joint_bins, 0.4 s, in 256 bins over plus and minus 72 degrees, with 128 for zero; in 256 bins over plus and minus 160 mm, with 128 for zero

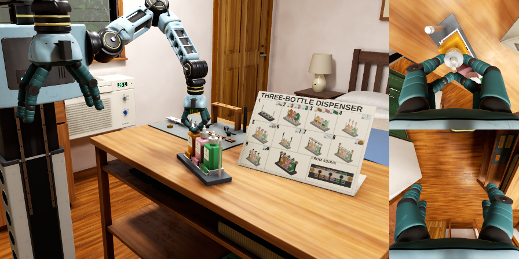R joints 114 21 -101 64 -69 98 132, 555 -125 383, 0 0 -100, 0 100 0, 112, tips 19 -66 131, 19 66 131, -19 66 131, -19 -66 131. L joints 26 122 -62 126 -81 49 46, 262 478 144, 0 0 -100, 79 61 0, 24, tips 19 19 130, 19 -20 131, -19 -5 125, -19 5 125. Torso joints 796. Base. Camera 1196 -376 548, -70 64 -31, 67 74 1

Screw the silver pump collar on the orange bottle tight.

128 128 128 128 128 128 128 255 128 128 128 128 128 128 128 128 128 128 128 128 131 130 124 131 127 127 75 21 128 128 128 128 128 128 128 128 128 128 128 128 128 128 128 128
